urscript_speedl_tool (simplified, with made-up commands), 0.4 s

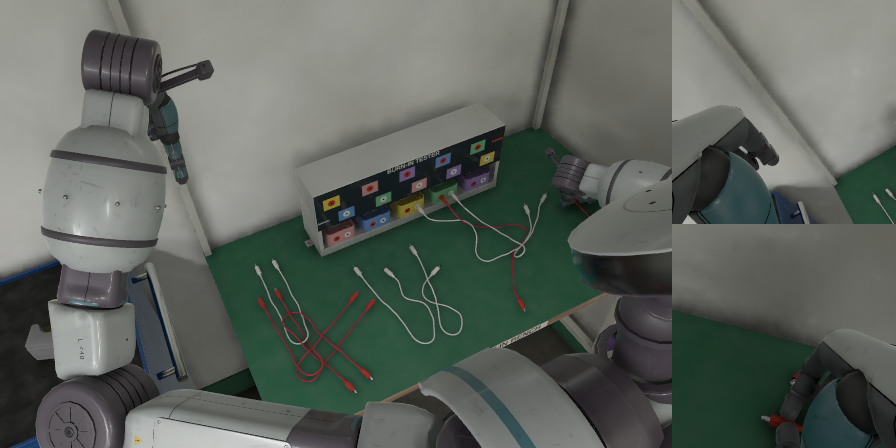R 585 1184 1148, -12 95 27, 96 3 29, 0, tips 24 45 132, 27 69 135, 9 55 79. L -327 585 743, 0 100 0, 43 0 -90, 84, tips 22 14 152, 22 -126 154, 8 -55 93. Base. Camera 1190, -6 73 68, 100 8 0

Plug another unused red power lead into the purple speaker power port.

right: speedl(in_tool([0.047, -0.096, -0.070, 0.16, -0.01, 0.00]), a=5)
right: rq_move(255)
right: set_thumb([0.000, 0.000, 0.000])
right: set_index([0.000, 0.000, 0.000])
right: set_middle([0.000, 0.000, 0.000])
left: speedl(in_tool([0.000, 0.000, 0.000, 0.00, 0.00, 0.00]), a=5)
left: rq_move(76)
left: set_thumb([0.000, 0.000, 0.000])
left: set_index([0.000, 0.000, 0.000])
left: set_middle([0.000, 0.000, 0.000])
set_base([0.000, 0.000, 0.000])
